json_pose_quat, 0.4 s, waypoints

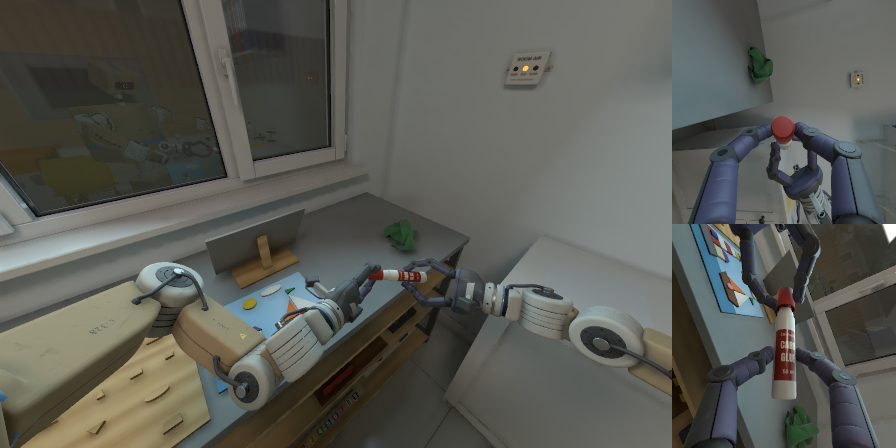R 528 -50 163, 33 93 -18, 49 0 87, 19, tips 0 -17 146, 0 18 146. L 497 30 179, 90 -42 -14, 6 -18 98, 20, tips 0 18 146, 0 -19 146. Base. Head 14 31. Camera 118 21 544, 82 21 -53, 25 -97 0
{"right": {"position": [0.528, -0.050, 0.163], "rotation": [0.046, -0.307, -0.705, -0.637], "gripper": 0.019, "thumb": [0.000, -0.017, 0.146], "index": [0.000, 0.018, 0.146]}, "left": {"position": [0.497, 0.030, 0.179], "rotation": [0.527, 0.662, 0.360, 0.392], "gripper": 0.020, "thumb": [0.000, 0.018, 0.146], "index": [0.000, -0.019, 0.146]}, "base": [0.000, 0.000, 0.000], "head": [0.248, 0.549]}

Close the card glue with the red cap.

{"right": {"position": [0.527, -0.047, 0.165], "rotation": [0.047, -0.307, -0.705, -0.637], "gripper": 0.003, "thumb": [0.000, 0.004, 0.137], "index": [0.000, -0.014, 0.129]}, "left": {"position": [0.498, 0.026, 0.177], "rotation": [0.528, 0.662, 0.360, 0.392], "gripper": 0.006, "thumb": [0.000, 0.005, 0.140], "index": [0.000, 0.000, 0.139]}}
